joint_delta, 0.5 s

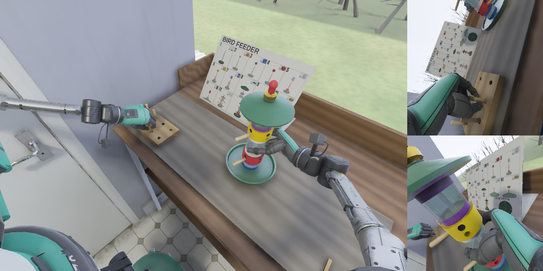R joints 93 21 -130 52 26 53 143, 581 0 1075, -45 80 -39, 87 49 1, 42, tips 16 16 124, 23 71 125, 7 75 125, -10 44 56, -22 42 51. L joints 57 97 -82 125 31 -22 27, 435 368 1000, 37 25 -89, -81 56 -18, 0, tips 18 -38 124, 18 -61 125, 6 -44 74, -10 -40 66, -21 -39 60. Torso joints 367. Base. Camera 200 -159 1538, 48 47 -74, 69 -73 -1

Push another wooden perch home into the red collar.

R501503498505499498502485t504547483i498477492m498476490r500499500l501499501 L500506511507522495483500t501494499i500501499m500500500r500500500l500500500 B500500500
